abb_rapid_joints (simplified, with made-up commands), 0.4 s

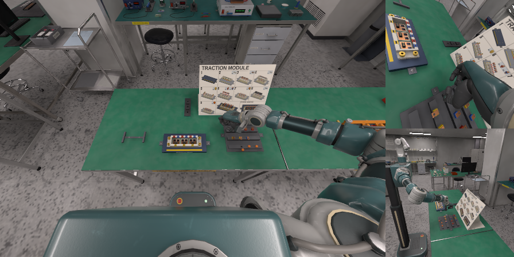R joints 65 65 -98 106 68 -27 8, 480 -182 73, -4 5 -100, 75 66 0, 7, tips 18 31 106, 18 63 107, 6 43 74, -10 40 66, -22 39 59. Torso joints 784. Base. Head 0 60. Camera 120 -5 689, 50 0 -87, 0 -100 0
MoveAbsJ [65.3,64.5,-98.3,106.0,67.9,-26.9,8.3], v10, fine, tool0;
g_MoveTo 6.9;
Set_thumb [17.7,31.2,105.8];
Set_index [17.9,62.8,107.2];
Set_middle [6.3,43.4,73.9];
Set_ring [-10.1,40.4,65.7];
Set_little [-21.5,39.1,59.4];
Set_torso [784.4];
Set_base [0.0,0.0,0.0];
Set_head [0.1,60.2];

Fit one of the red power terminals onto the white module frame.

MoveAbsJ [65.0,65.5,-94.9,92.4,111.6,-36.1,-48.9], v150, fine, tool0;
g_MoveTo 7.7;
Set_thumb [17.6,30.4,106.0];
Set_index [17.6,63.7,107.3];
Set_middle [6.4,43.4,74.1];
Set_ring [-10.4,40.4,65.9];
Set_little [-21.3,39.3,59.5];
Set_base [0.3,0.0,0.0];
